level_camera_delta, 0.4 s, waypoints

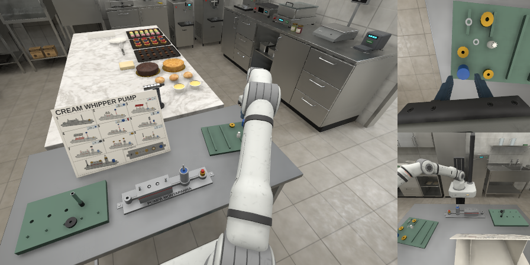R 255 628 805, 0 100 0, -93 0 -38, 45. Base. Camera 715, 0 68 73, 100 0 0

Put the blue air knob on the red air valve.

R500540503501500500500
